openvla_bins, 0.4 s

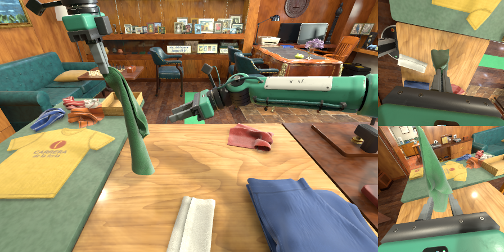R -45 -36 548, -91 31 28, 9 -50 86, 40. L -222 -151 456, 10 82 57, -1 -57 82, 3. Base. Head 0 32. Camera 1325, 0 -85 -53

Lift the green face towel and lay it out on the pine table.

127 128 128 128 128 128 92 127 128 128 128 128 128 0 128 128 128 128 128
